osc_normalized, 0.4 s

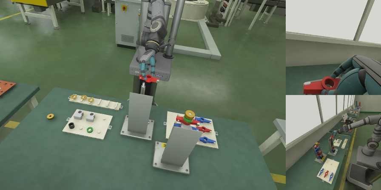R 537 63 346, 44 32 -84, 73 -67 13, 14, tips 12 21 104, 13 59 105, 6 38 53. Base. Camera 1080 92 721, -75 -6 -66, -17 98 10

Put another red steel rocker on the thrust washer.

[0.025, -0.038, -0.022, -0.004, -0.004, 0.010, 1.00, 0.000, 0.000, 0.000, 0.000, 0.000, 0.000, 0.000, 0.000, 0.000, 0.000, 0.000, 0.000]
